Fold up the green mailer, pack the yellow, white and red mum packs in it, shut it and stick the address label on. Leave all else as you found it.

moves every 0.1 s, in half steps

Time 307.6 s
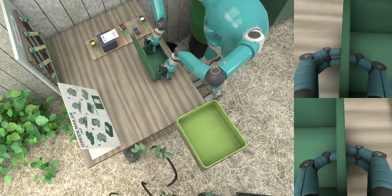C566 R468813475451584477458500591004t500488629i512510631m488510630e491720548 L493814422450584478458500591004t500511628i512490630m488490630e560739376

R482496462499498506500t500509495e497494464 L488498461
R481492454 L487494455499498504500
R483488454 L487490455
R483488456498498502500 L487488455500498502500t500492496i500507497m500506497
R484490460 L490488459t500494497i500505498m500504498
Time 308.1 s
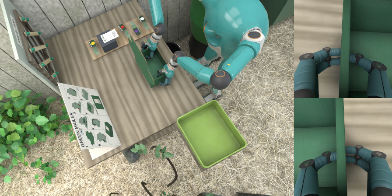C566 R463810462450583476456499590004t500488629i512510631m488510630e490719538 L489811411449583476456499590005t500511628i512490630m488490630e565738371

R490494475 L494494475500498500500
Lt500493496i500506497m500505497
R498500500 L500500500t500494496i500505497
hold
Lt500493496i500506497 B501500501
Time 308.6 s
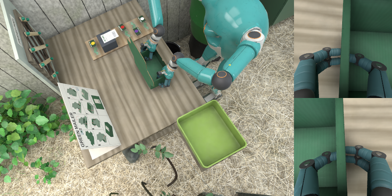C566 R462809460450583476456499590004t500488629i512510631m488510630e490719536 L489810409449583476456499590005t500512628i512490630m488490630e566737370

Lt500494496 B510501507
B525503516
B538504525
Li500505498 B543505529
B539505527
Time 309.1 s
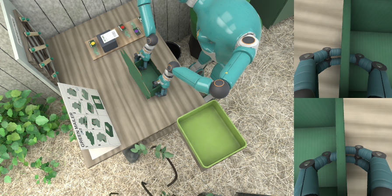C566 R450810439452583472449500586004t500488629i512510631m488510630e476719519 L481811390452583472449499586005t500512628i512490630m488490630e563737360

B526503518
hold
hold
hold
hold
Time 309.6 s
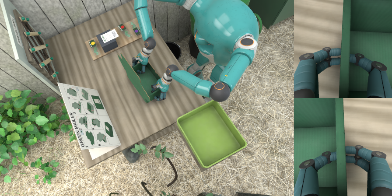C566 R449809434452583471447500585004t500488629i512510631m488510630e469719512 L481810386452583471447499585005t500512628i512490630m488490630e562737355

hold
hold
hold
R502506502 L502506502
R505514503 L504514501
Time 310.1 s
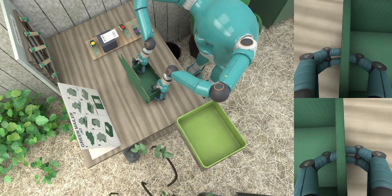C566 R449810434452583471447499585004t500488629i512510631m488510630e469719512 L481811385452583471447499585005t500512628i512490630m488490630e561737355

R505520503 L504516501500500498500
R505516503t500507496i500494497m500494497 L504514499t500495497i500504498m500503498
R503510504t500502499i500498499m500498499 L504508499t500498499i500501499m500501499
Rt500499500i500501500m500501500 Lt500501500i500499500m500499500
Rt500498500i500502500m500502500 Lt500502500i500498500m500498500
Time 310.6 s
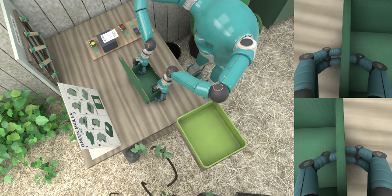C566 R450812434453583471447500585007t500487629i512511631m488510631e469721511 L481813386453583471447500585007t500513629i512489631m488489630e561739355

Rt500497500i500503500m500504500 L502506500498500500500t500503500i500497500m500497500
Rt500496500i500504500m500505500 Lt500504500i500495500m500495500
Rt500492501i500507500m500507500 Lt500507501i500493500m500494500
Rt500495500 Lt500507501m500495500
Lt500503500
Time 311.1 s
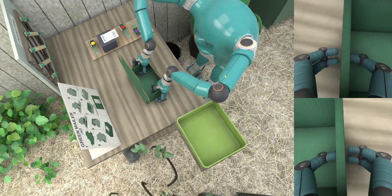C566 R450812435453584472447500585021t500480629i512517631m488517631e469721511 L482813386453583471447500585021t500521629i512482631m488483630e561739355

R500506500496498503500 L500504500
Lt500499500
R500506502498500502500
R505498505t500497501i500504500m500504500 L504496501t500503501i500496500m500496501
R520456515500500498500t500494501i500507500m500507500 L522454513502500498500t500507500i500493500m500492500
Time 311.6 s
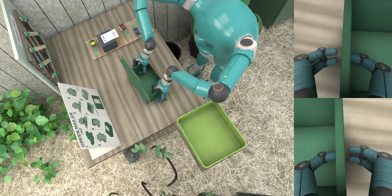C566 R451812435454584471447500585024t500478630i512520631m488520631e469721512 L483812386454584471447500585024t500521629i512480631m488480631e561738355

R536408527501500494500t500497500i500504500m500504500e525438545 L540406522507500495500t500504500i500496500m500496500
R539382533504498485500t500492501i500508500m500508500 L546380524515502492500t500508501i500493500m500492500
R529390532506494475500t500494500 L544388514522506487500
R507418535506484475500t500495500 L541410490522520487500t500504500
R490446542507472481500 L540432470519536491500
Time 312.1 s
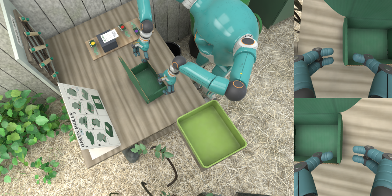C566 R457785445471592472440506580041t500470630i512529631m488528631e475708529 L495784388460591489456492589041t500530630i512472631m488472631e575725350

R481466547508466489500 L544448457518546495500i500499500e599490469
R475476548509462493500 L545454451516550498500e595500474
R471480551509460493500 L545456449514552500500
R473482549509462493500 L541462451512548500500
R484490529505476495500 L526476470508530501500
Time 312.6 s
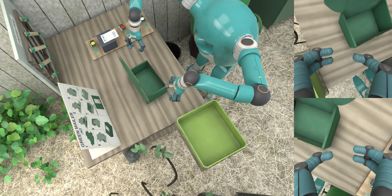C566 R451779458488595472418506556042t500470630i512529631m488529631e477712545 L506772376462591519497479598041t500530629i512472631m488471631e599725344

R493498509 L508492489502512500500
L500502500
hold
hold
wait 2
L502500502
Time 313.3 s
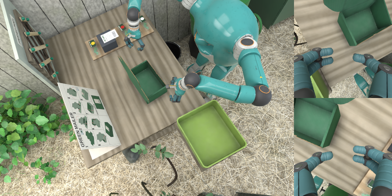C566 R451779458488595472417506555042t500470630i512529631m488529631e477713545 L507772376463591520500479598041t500530629i512472631m488471631e601726344

hold
hold
hold
Lt500502502i500498502m500498502
Lt500510510i500488510m500489510
Lt500523516i500472516m500472516
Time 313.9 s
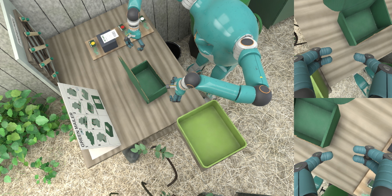C566 R451779458488595472417506555042t500470630i512529631m488529631e476713545 L507772376463591520500479598053t500535635i512465637m488465637e601725344

Lt500537514i500466514m500466514
Lt500535507i500470507m500470507
Lt500523501
Lt500511498i500489499m500489499
Lt500504499
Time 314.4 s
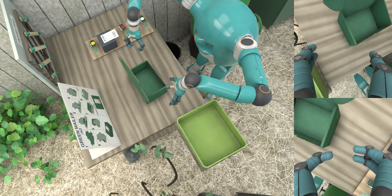C566 R451779458488595472417506555042t500470630i512529631m488529631e476713545 L507772376463591520500479598126t500574646i512428647m488428647e601726344

hold
Rt500499502i500501502m500502502
Rt500490510i500511510m500511510
Rt500477516i500527516m500528516
Rt500463514i500534514m500534514
Rt500465507i500530507m500530507
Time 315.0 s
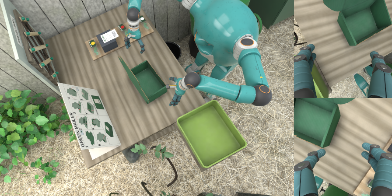C566 R451779458488595472417506555100t500442647i512559647m488559647e476713545 L507772376463591520500479598126t500576645i512426646m488426646e601726344

hold
Rt500489498i500511499m500511499
hold
hold
B499498502
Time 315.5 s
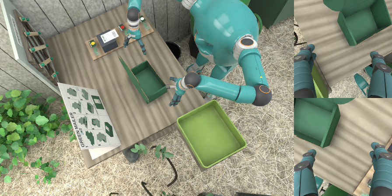C566 R451779458488595472417506555126t500425645i512574647m488574647e476713545 L507772376463591520500479598126t500576645i512426646m488426646e601726344

B498492509
B497485518
B496477527
B495472533
B495469537
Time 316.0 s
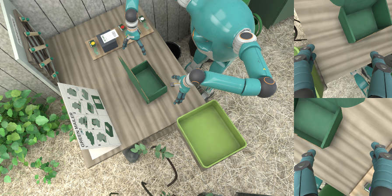C566 R449779456491595471412506547126t500424645i512574647m488574646e468713545 L513772379461591516491479597126t500576645i512426646m488426646e608726354

B495469537
B495472533
B496477528
B497483521
B498491511
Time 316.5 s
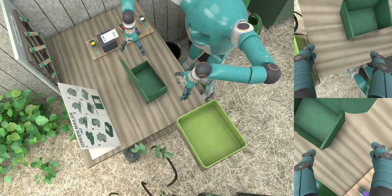C566 R447779453494595471408506538126t500424645i512574647m488574646e456713543 L518772384460591512480479596126t500576645i512426646m488426646e617726369

hold
hold
hold
hold
hold
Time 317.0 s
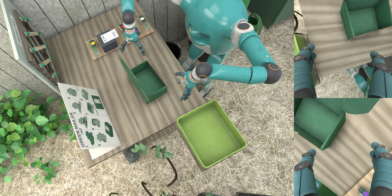C566 R447779453494595471407506538126t500424645i512574647m488574646e455713543 L519772383460591512480479596126t500576645i512426646m488426646e617726370

hold
hold
R462496530500512500500
R420492558502524502500
R398492549502528502500
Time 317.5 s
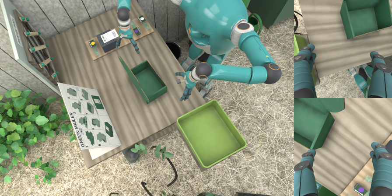C566 R436778461490596472412505548126t500424645i512574647m488574646e455715548 L519772383460591512480479596126t500576645i512426646m488426646e617726370

R390492524502526502500
R386494509502526502500e494500475
R386496507502528502500e493500465
R387496517503528504500e493504469
R392498532503528504500e492508473
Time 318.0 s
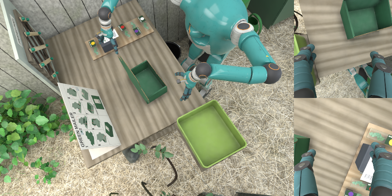C566 R405777466483596478428503569126t500424645i512574647m488574646e453716542 L519772383460591512480479596126t500576645i512426646m488426646e617725370

R398500547502528502500e493510481
R402502559502526502500
R405506567503526504500
R407512570503528504500
R411530568502528502500
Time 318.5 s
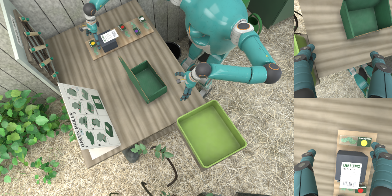C566 R381778481478596484445501584126t500424645i512574647m488574646e451721538 L519772383460591512480479596126t500576645i512426646m488426646e617725370

R420544558502526502500
R452532533500516502500
hold
R500498500
hold
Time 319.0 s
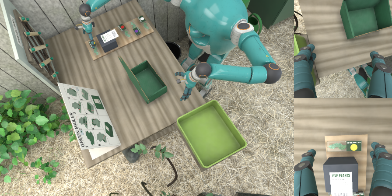C566 R370784490475596488456500590126t500424645i512574647m488574646e449727533 L519772383460591512480479596126t500576645i512426646m488426646e617725370

hold
hold
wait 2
R498500500
hold
hold
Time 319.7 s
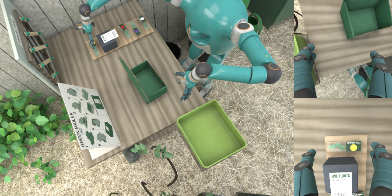C566 R369784490475596488456500590126t500424645i512574647m488574646e449727533 L519772383460591512480479596126t500576645i512426646m488426646e617726370

hold
Rt500499499i500502499m500501499
Rt500492496i500509496m500509496
Rt500482488i500519489m500519489
Rt500477483i500524484m500525484
Rt500480484i500521485m500521485
Rm500513490
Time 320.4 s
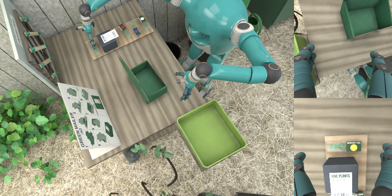C566 R369784490475596488456500590126t500403630i512596633m488597633e449727533 L519772383460591512480479596126t500576645i512426646m488426646e617726370

hold
hold
hold
R498536502502500498500t500505505i500494504m500494504
R497572505503500493500
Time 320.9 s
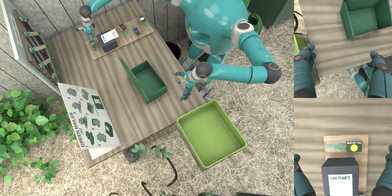C566 R369789490477597489456500590126t500400628i512600630m488600630e448728533 L519772383460591512480479596126t500576645i512426646m488426646e617725370

R495588507505500491500t500505504
R495578505503498493500t500505504i500495503m500495503
R499566504501498496500t500505503i500498501m500499501
R501552504t500503502i500497501m500497501
R500540502t500502501i500499500m500499500
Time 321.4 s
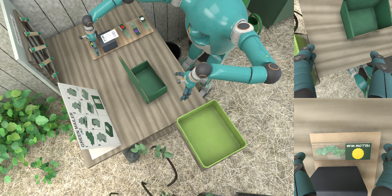C566 R369808491481598490455500589126t500406633i512594634m488594634e446739529 L519772383460591512480479596126t500576645i512426646m488426646e617726370

R498532500t500504503i500497502m500497502e497512490
R500516500t500499500i500499501m500499500
R500504500500500500500t500499500
Ri500501500
R500500500t500504503i500497502m500496503
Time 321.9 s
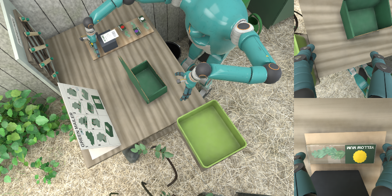C566 R368811491481598490455500589126t500406633i512593635m488592635e446740528 L519772383460591512480479596126t500576645i512426646m488426646e617725370

Rt500506504m500495504
Rt500506504
Rt500505503i500494504m500496503
Rt500504503m500495504
Ri500495503
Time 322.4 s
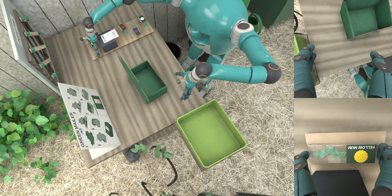C566 R369811491481598490455500589126t500414638i512586639m488586640e446740528 L519772383460591512480479596126t500576645i512426646m488426646e617725370

Ri500495503m500495503
Rt500500501i500496503m500494504
Rt500499499m500499500
Rt500501501i500501500m500499501
Rt500505502i500499500m500497501
Rt500509504i500497501m500494503
R500498500t500509504i500495502m500492503
R500488500i500495502
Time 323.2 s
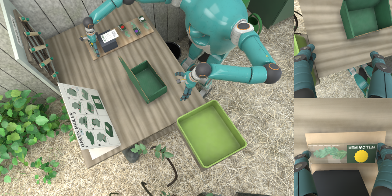C566 R369810491481598491455500589126t500416640i512583641m488583641e446740528 L519772383460591512480479596126t500576645i512426646m488426646e617725370

R500472500i500494503m500492504
R500456500i500495502
R498446500
R498438500
R500436500
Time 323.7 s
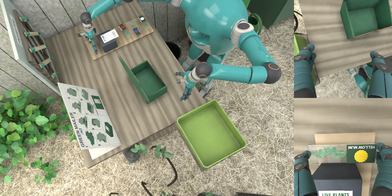C566 R368799491481598490455500589126t500416639i512582641m488582642e447735528 L519772383460591512480479596126t500576645i512426646m488426646e617725370

R500458500
R500486500
hold
hold
R513450490
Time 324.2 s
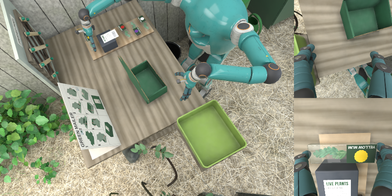C566 R369793491482598491455500590126t500416639i512582641m488582642e447733528 L518772383460591512480479596126t500576645i512426646m488426646e617725370

R529404476502498500500
R553410460502496500500
R573448445500496500500e518442526
R585478433500496500500
R596494425
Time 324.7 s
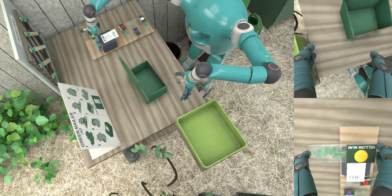C566 R384776479481598490453500588126t500416639i512582641m488582642e452719532 L519772383460591512480479596126t500576645i512426646m488426646e617726370

R603500428500498500500
R606500436500496500500
R610502451
R618504466500496498500e513474516
R620506480
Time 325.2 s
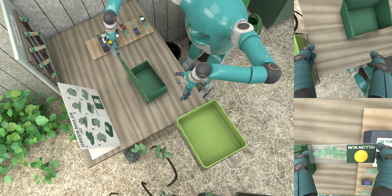C566 R417777462481598490450500587126t500416639i512582641m488582642e455712536 L519772383460591512480479596126t500576645i512426646m488426646e617725370

R621506482500498498500
R609508470500498498500
R598508449500496498500e510478458
R584508425t500508504m500494503e513476425
R579508403e516482401
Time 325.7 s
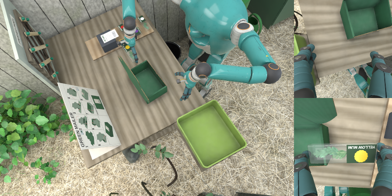C566 R445779448482598489448500586126t500416639i512582641m488583642e458706529 L519772383460591512480479596126t500576645i512426646m488426646e617726370

R571508394e520490390
R569510393500498500500e526496389
R565514395e530506390
R564522398e535514394
R555546409e531526407
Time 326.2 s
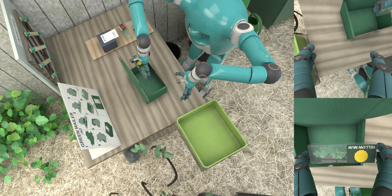C566 R463783419482598489448500585126t500416640i512582641m488583642e466706499 L519772383460591512480479596126t500576645i512426646m488426646e617726370

R540564429e525534422
R520574461
R506578487
R500576500
R498570502
